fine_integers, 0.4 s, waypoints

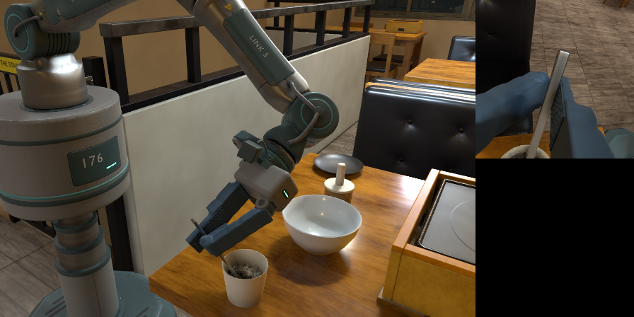R 655 -185 138, -25 -80 -55, -95 30 0, 8. Camera 948 -516 467, -52 75 -41, 82 57 0
65539,-18475,13788,13222,-18113,7198,838

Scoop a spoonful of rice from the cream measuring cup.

65538,-18475,13788,13213,-18107,7202,0
